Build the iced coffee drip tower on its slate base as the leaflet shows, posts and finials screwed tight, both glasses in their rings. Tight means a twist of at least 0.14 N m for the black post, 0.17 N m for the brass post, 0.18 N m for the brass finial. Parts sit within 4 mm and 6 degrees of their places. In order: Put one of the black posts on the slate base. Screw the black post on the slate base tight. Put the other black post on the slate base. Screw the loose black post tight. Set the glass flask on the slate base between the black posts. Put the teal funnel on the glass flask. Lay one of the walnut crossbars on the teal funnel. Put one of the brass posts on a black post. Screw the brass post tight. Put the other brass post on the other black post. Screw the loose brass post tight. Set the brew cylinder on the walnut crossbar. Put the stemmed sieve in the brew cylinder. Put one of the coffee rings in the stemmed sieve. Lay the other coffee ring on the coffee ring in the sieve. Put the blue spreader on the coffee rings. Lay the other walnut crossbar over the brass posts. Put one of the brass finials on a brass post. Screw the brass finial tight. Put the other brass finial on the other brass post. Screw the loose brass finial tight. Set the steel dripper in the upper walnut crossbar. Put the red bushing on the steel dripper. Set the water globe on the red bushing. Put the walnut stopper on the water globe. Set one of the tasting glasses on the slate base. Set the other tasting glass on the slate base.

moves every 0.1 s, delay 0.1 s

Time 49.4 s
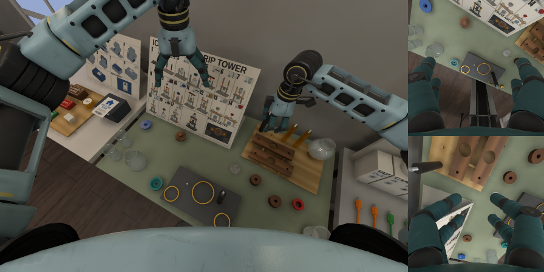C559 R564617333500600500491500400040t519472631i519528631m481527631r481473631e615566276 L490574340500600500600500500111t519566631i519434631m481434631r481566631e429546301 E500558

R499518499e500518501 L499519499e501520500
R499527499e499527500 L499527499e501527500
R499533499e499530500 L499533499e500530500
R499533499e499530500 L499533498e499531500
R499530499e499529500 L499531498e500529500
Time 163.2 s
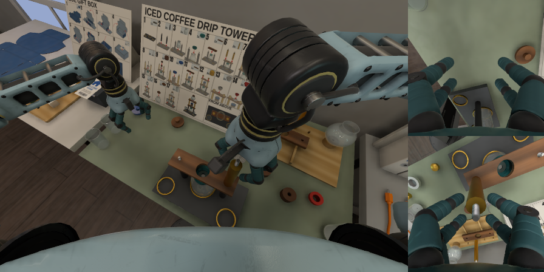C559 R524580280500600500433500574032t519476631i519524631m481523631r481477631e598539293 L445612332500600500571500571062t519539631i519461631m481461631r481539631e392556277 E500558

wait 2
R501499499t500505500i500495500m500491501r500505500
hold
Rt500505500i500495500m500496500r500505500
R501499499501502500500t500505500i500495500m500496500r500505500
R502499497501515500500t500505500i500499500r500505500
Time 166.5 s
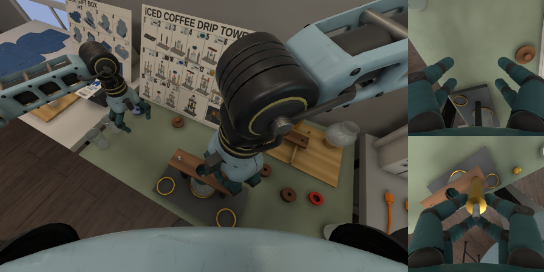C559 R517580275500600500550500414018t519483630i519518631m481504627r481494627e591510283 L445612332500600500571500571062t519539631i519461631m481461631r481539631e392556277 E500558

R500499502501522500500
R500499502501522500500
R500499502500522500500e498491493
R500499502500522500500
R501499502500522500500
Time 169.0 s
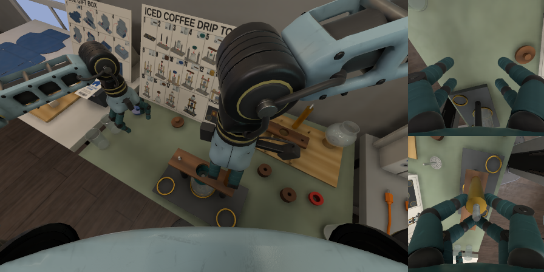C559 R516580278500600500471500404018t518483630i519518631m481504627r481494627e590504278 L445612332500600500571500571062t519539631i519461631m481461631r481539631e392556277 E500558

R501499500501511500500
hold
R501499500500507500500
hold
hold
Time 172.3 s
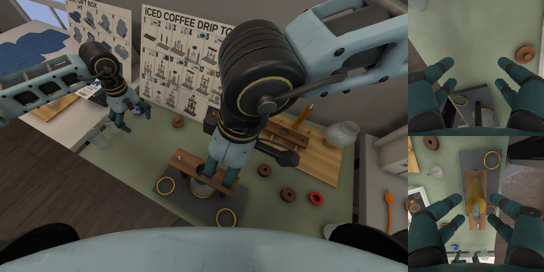C559 R517580279500600500452500412039t519473631i519528631m481527631r481473631e590502277 L445612332500600500571500571062t519539631i519461631m481461631r481539631e392556277 E500558

R501490499t500488500i500512500m500513500r500487500
R501478499t500484500i500516500m500517500r500483500
R501463498
R500455499500499500500
R497459508500491500500
R493470519500482500500
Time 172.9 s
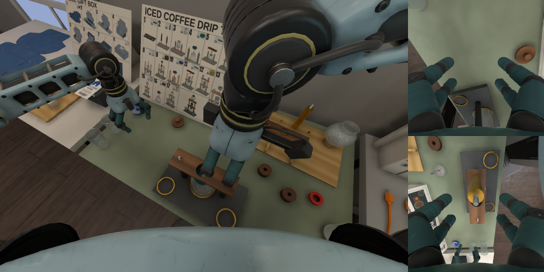C559 R517569280499600500452500412069t519457631i519542631m481543631r481457631e592501273 L445612332500600500571500571062t519539631i519461631m481461631r481539631e392556277 E500558

R492485538500470499500e490510518
R495496553500461499500e491517525
R508506563500456500500e500525525
R523514566501454500500
R543520563501455501500
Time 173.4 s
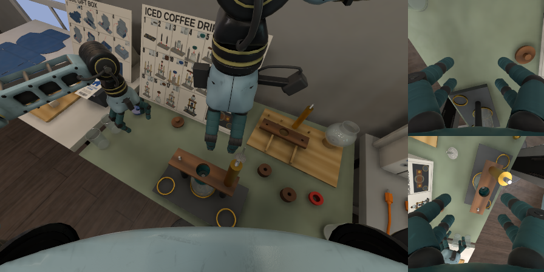C559 R516564297500600499496499400071t519457631i519543631m481543631r481457631e591508282 L445612332500600500571500571062t519539631i519461631m481461631r481539631e393556277 E500558

R558523558502457500500
R569526551502460500500
R575527545502462500500
R578528540501464499500e542533483
R580529537501465499500e538530480
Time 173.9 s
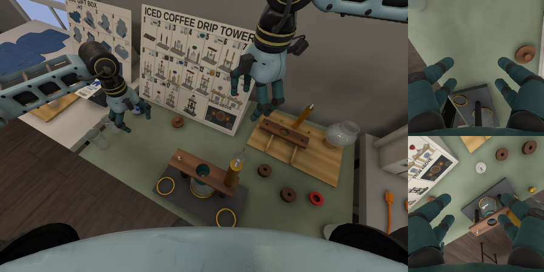C559 R538574319499600499551500414071t519457631i519543631m481543631r481457631e607523281 L445612332500600500571500571062t519539631i519461631m481461631r481539631e392556276 E500558

R581530534501466499500e533528479
R582530532501467499500e529526479
R582531530502467499500
R582532529502467499500
R581534527502466499500
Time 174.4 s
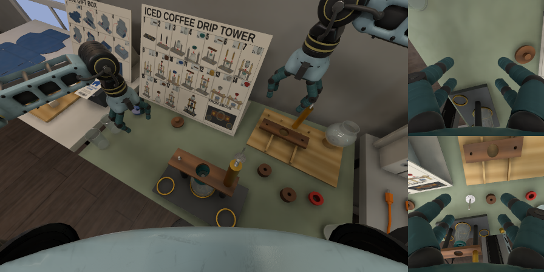C559 R570585334499600499584501446071t519457631i519543631m481543631r481457631e619534272 L445612332500600500571500571062t519539631i519461631m481461631r481539631e392556277 E500558

R579534526501466499500
R572533523501468499500
R562531519501470499500
R547527515502475499500
R533522510502481499500
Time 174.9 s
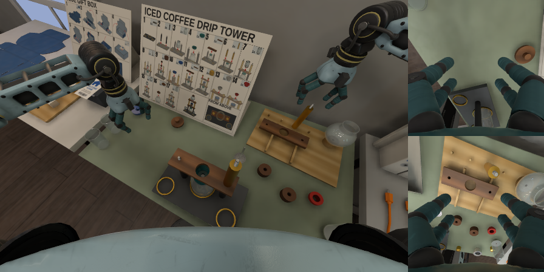C559 R599599344498600499599502488071t519457631i519543631m481543631r481457631e621541270 L445612332500600500571500571062t519539631i519461631m481461631r481539631e392556276 E500558

R519514506502488499500
R509507503501494499500
hold
hold
hold
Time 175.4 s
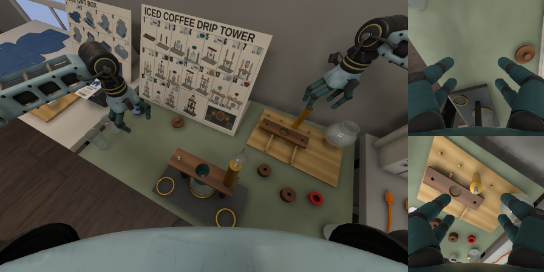C559 R606603346499600500600501502071t519457631i519543631m481543631r481457631e621542271 L445612332500600500571500571062t519539631i519461631m481461631r481539631e392556277 E500558

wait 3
R499499498
hold
hold
R499499499
hold
hold
R500512499500500499500t500512500i500488500m500488500r500513500
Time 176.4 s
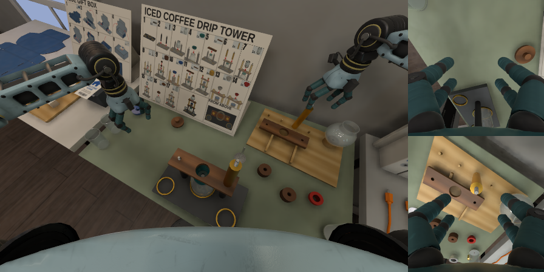C559 R605603346499600500600501502071t519457631i519543631m481543631r481457631e621542271 L445612332500600500571500571062t519539631i519461631m481461631r481539631e392556277 E500558

R500526499t500513500e497503506
R500539499t500512500i500488500m500488500r500513500
R500543499t500511500i500488500m500488500r500512500
R500536498t500504499i500493499m500493499r500507499
R500525498t500515496i500477494m500477494r500522494
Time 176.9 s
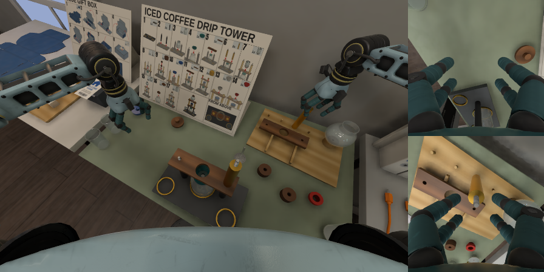C559 R606615346500600500600500502040t519473631i519529631m481529631r481472631e621544272 L445612332500600500571500571062t519539631i519461631m481461631r481539631e392556277 E500558

Rt500504499i500494499m500494499r500505499
Rt500514496i500479493m500479493r500520493
R499501499t500496503i500507503m500507503r500493503
Rt500495503i500508503r500492503
Rt500493503i500510503m500512504
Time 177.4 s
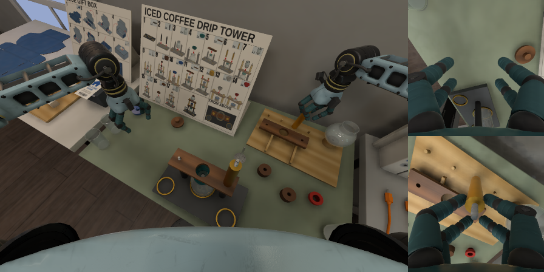C559 R606620346500600500600500502027t519478631i519521631m481518630r481482629e621546273 L445612332500600500571500571062t519539631i519461631m481461631r481539631e392556277 E500558

Rt500497501i500505501
Rt500506500i500494500m500496501r500504501
Rt500507499i500493499m500495500r500504500
Rt500507499m500495500r500505500
R500499499t500507500i500494500m500494500r500505500
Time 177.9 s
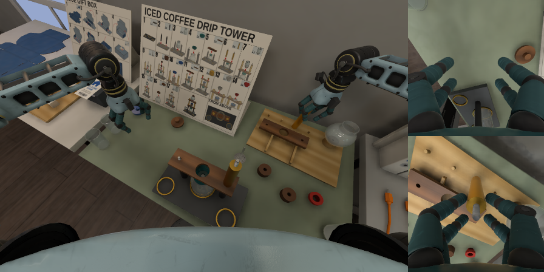C559 R605620346500600500600500502023t519481631i519520631m481519631r481481631e621546273 L445612332500600500571500571062t519539631i519461631m481461631r481539631e392556277 E500558

Rt500501500i500499500r500505500
Rt500506498i500489497m500490497r500509497
Rt500518491i500471486m500475487r500525487
Rt500527485i500460475m500465476r500534477
Rt500524487i500464478m500475482r500525483
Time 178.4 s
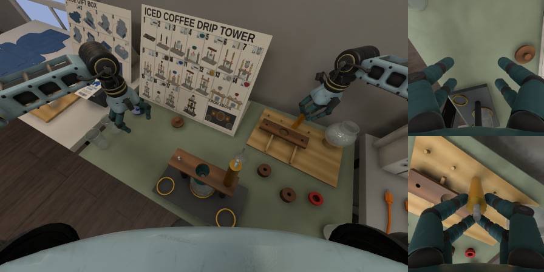C559 R606620346500600500600500502018t518484630i519518631m481505627r481494626e621546273 L445612332500600500571500571062t519539631i519461631m481461631r481539631e392556276 E500558

Rt500523489i500463479m500478486r500522487
Rm500478485r500522486
Rt500524488i500461477m500476484r500523485
Ri500462477m500477484
hold
R499498499t500523489i500463478m500478485r500522486
R499493499
R499486499
R500477499
R498471498500499500500
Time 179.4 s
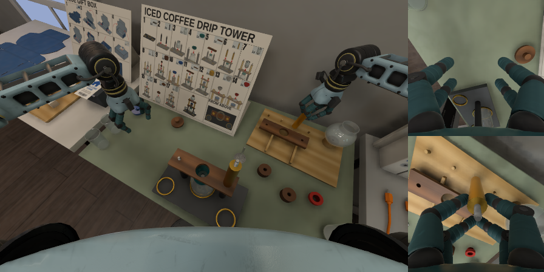C559 R605618346500600500600500502018t518484630i519518631m481505627r481495627e621546272 L445612332500600500571500571062t519539631i519461631m481461631r481539631e392556276 E500558

R492465495500491500500
R482461491500481500500
R465459483500470500500
R449459476499462500500
R435460470499457500500
